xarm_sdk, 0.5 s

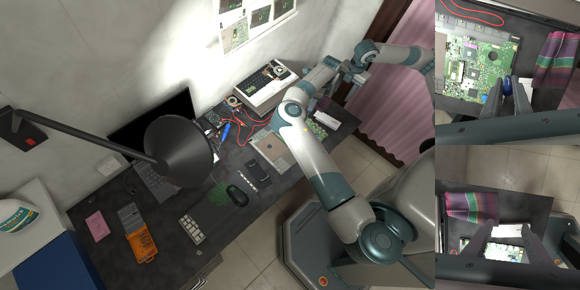R 497 -347 147, 0 0 -100, -100 1 0, 60. L 555 -214 115, 0 0 -100, 36 -93 -1, 19. Base. Camera 252 577 1131, 39 -27 -88, -65 -76 -5
right.set_servo_cartesian([496.8, -347.4, 147.3, 179.9, -0.1, -90.6])
right.set_gripper_position(399)
left.set_servo_cartesian([554.6, -214.1, 115.2, -179.7, 0.0, 21.2])
left.set_gripper_position(127)
base.move(0.0, 0.0, 0.0)

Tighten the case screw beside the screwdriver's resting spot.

right.set_servo_cartesian([496.8, -347.4, 147.4, 179.9, -0.1, -90.6])
left.set_servo_cartesian([553.4, -212.8, 113.1, -179.7, -0.2, 49.2])
left.set_gripper_position(0)
